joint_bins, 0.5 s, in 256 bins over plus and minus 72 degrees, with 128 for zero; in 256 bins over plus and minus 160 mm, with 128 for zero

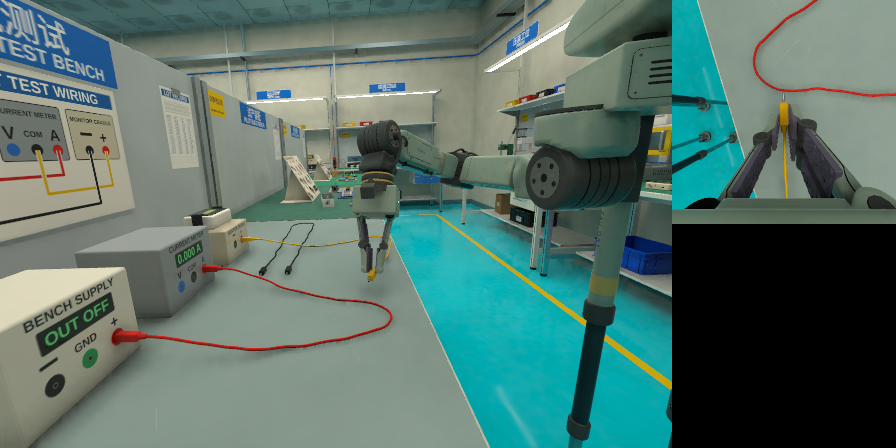R joints 69 87 -75 135 -73 84 -21, 558 71 57, 0 35 -94, 100 -2 -1, 11. Torso joints 591. Base. Camera 441 621 265, 32 -92 -22, -95 -31 -5

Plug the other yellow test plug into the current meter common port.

114 139 127 111 121 121 162 1 128 128 128 128
